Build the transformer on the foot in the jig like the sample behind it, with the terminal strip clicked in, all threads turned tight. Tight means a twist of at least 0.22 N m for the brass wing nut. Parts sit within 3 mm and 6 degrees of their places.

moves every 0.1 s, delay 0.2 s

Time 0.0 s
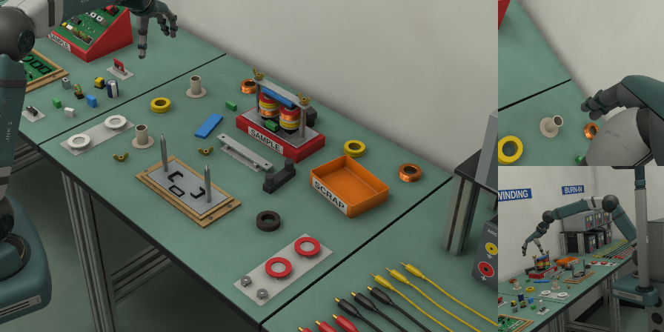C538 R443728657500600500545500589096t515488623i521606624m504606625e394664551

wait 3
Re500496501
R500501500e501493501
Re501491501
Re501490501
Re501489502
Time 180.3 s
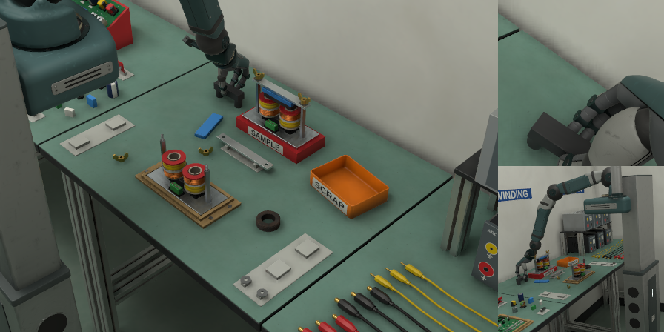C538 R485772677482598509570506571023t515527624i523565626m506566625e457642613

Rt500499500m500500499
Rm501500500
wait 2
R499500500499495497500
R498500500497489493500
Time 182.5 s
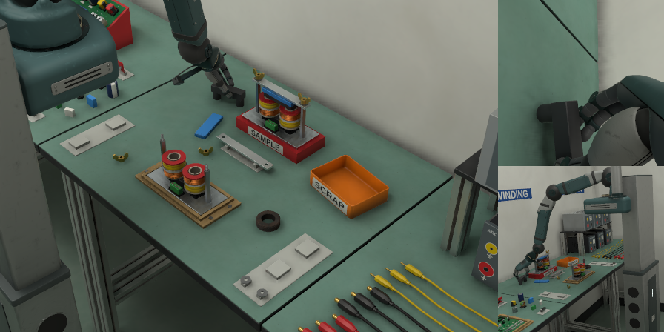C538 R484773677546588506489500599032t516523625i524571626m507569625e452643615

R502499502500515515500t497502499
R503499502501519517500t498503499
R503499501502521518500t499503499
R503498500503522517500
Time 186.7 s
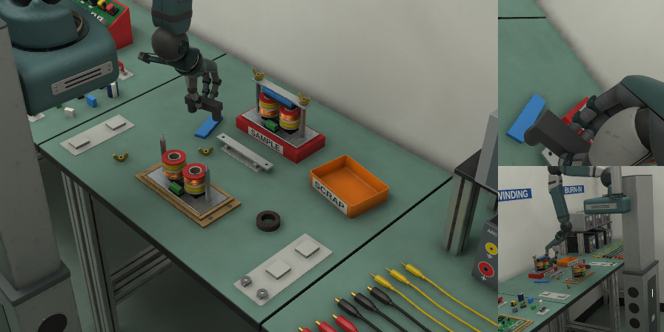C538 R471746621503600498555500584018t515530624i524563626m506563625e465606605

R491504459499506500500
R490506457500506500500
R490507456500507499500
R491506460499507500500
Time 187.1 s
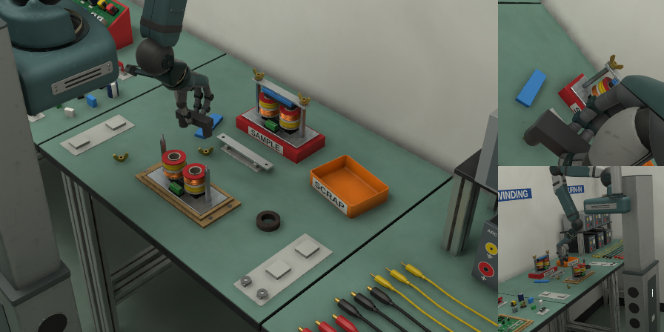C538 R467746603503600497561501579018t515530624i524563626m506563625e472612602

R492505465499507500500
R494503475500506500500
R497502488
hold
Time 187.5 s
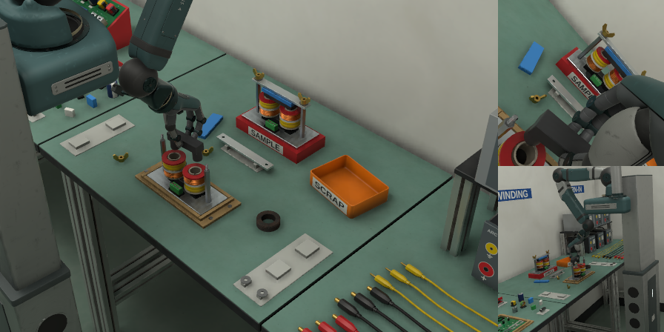C538 R463749587503600497569501572018t515530624i524563626m506563625e479621596

hold
hold
hold
R501500500500501501500
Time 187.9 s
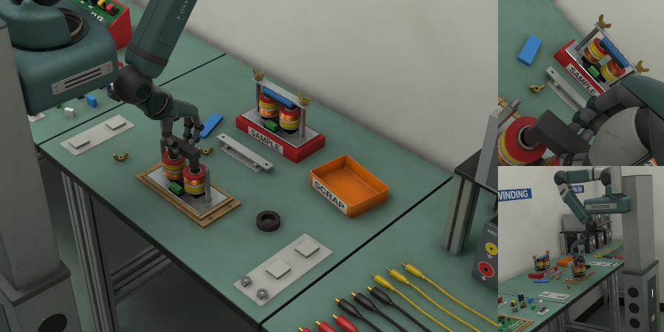C538 R463750586503600497570500571018t515530624i524563626m506563625e479622596

R502502500500502501500
R501504500501502501500
R501506500
R500507500
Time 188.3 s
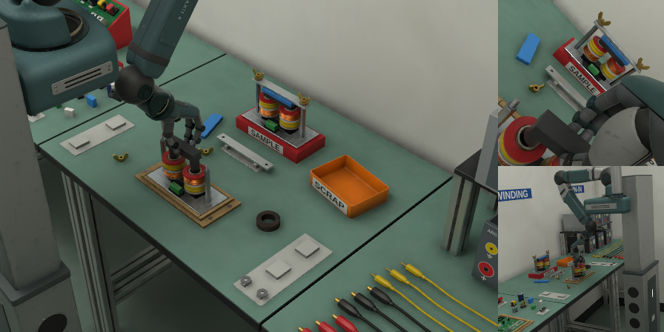C538 R463751586501600497572501570018t515530624i524563626m506563625e480623596

R500509500
R500512500
R500514500
R500509499
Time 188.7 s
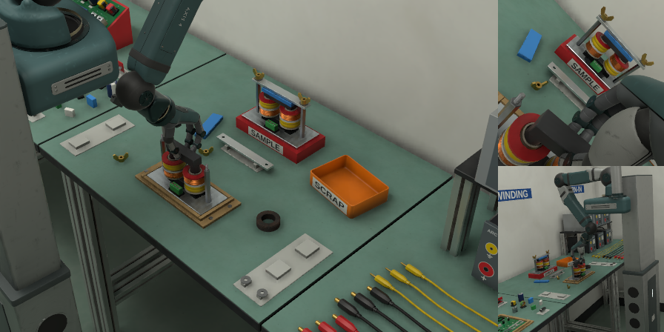C538 R464755586501600497572501570018t515530624i524563626m506563625e480627596

hold
hold
R500500500t503518494i498490496m500491496
R500499500t501506499i499496499m500497499
Rt500499500i500501500m500501500
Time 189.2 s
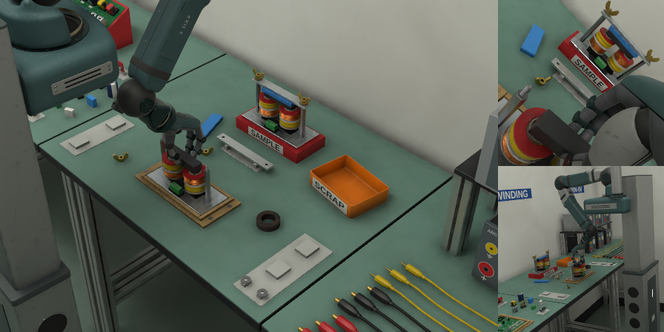C538 R464758586501600497572501570018t515529624i524563626m506563625e480630596

R500497500t500497500i500503500m500503500
R500488500t500495500i500505500m500505500
R500479500t500494500i500508500m500507500
R502479503500499500500t500497500i500505500m500504500
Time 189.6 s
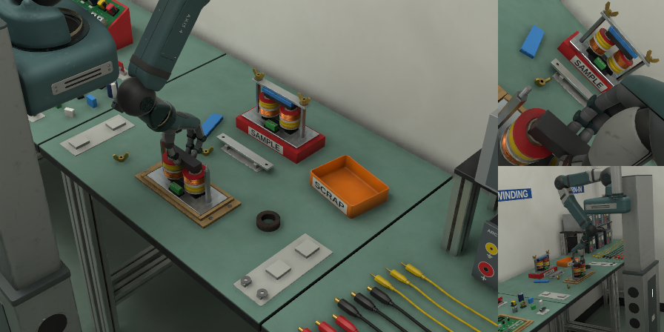C538 R463755586501600497572501570025t515526624i524566626m506566625e480627596

R504485509500498500500
R508494523500496500500
R512502536500494501500t501500500
R515507546500493501500
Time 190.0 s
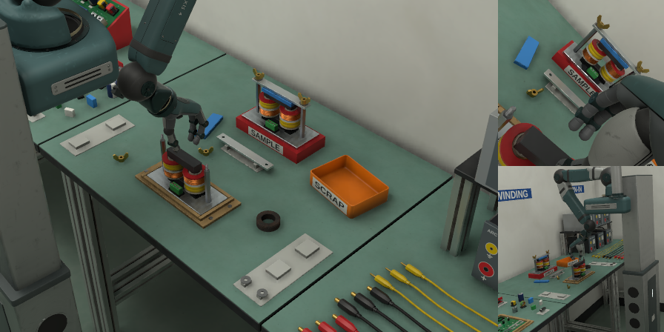C538 R465749591502600497570501572032t514523624i524571626m506570625e477618597

R517509551501493500500
R517511553501494500500
R517511553501495501500
R517512551501496500500
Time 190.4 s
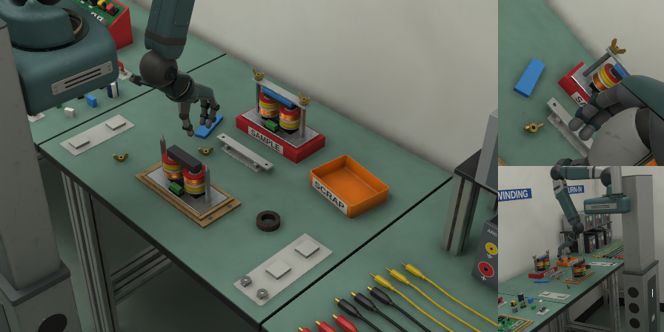C538 R472753612501600498562501578032t515523624i524571626m506570625e470614603

R516514548501496500500
R514519542501497500500
R512522538501498500500
R512525536501498500500
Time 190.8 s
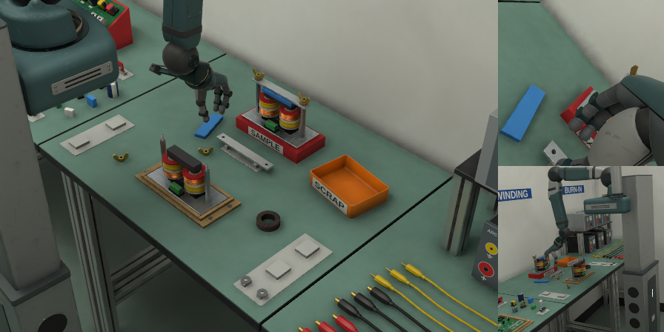C538 R478760632500600499557501582032t515523624i524571626m506570625e466619608

R512526536501498500500
R511524533
R508518526500499500500
R504510514
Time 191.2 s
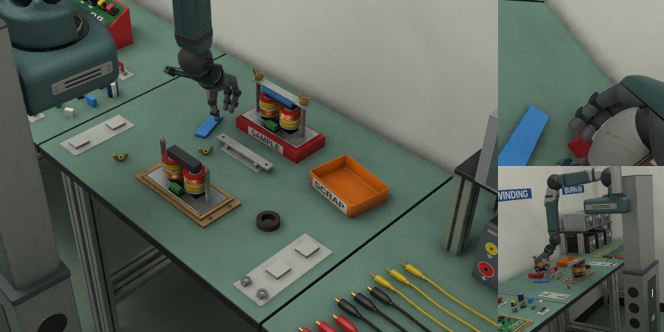C538 R483771647500600500555501583032t515523624i524571626m506570625e463631610

R501503504
hold
hold
R500500500t500504500i500494500m500495500
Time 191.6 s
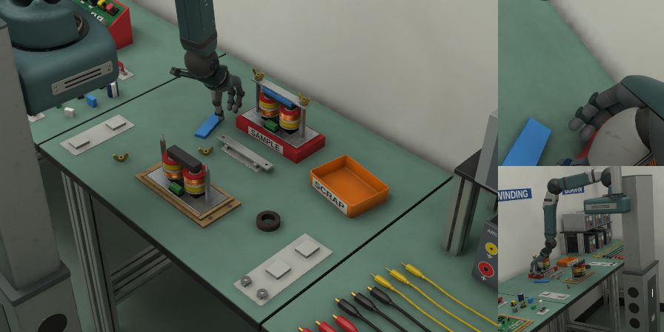C538 R484773651500600500555501584032t515523624i524571626m506570625e463634610

hold
R500500500500500500500t500504500i500494500m500495500
Rt500504500i500494500m500495500
Ri500494500m500495500
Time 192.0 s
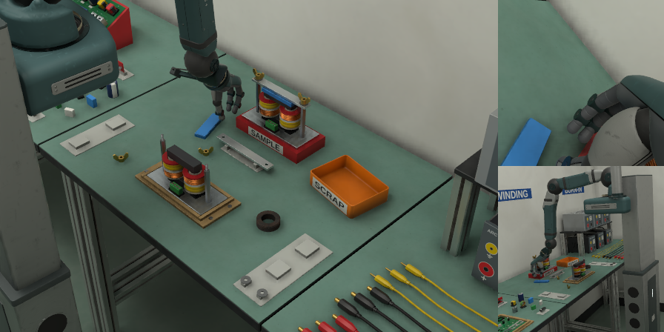C538 R484773651500600500555501584024t515526624i524565626m506566625e463634610

Rt500503500i500494500m500495500
Rt500504500i500493499m500495499
Ri500493500m500495500
Rt500504500i500494500m500495500
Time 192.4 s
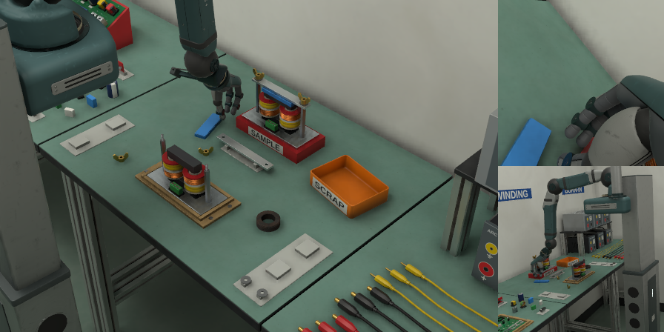C538 R484773651500600500555501584014t516530624i524558626m506560625e462634610

Rt500504500i500495500m500496500
Rt499504500m500495500
Rt499504500m500495500
Rt500504500i500499500
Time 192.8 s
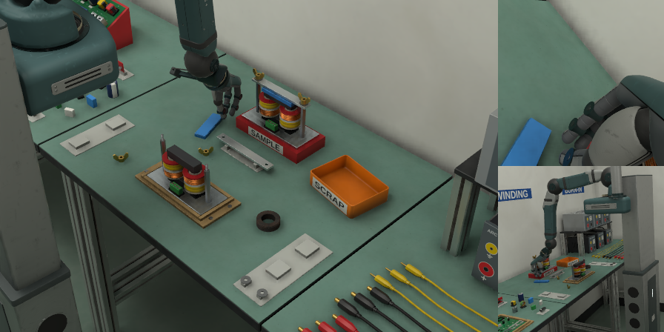C538 R484773651500600500555501584003t516535624i524552626m506554625e462634610

Rt500505500
Rt500505500
Rt500505500
Rt500502499i499498499m500498499
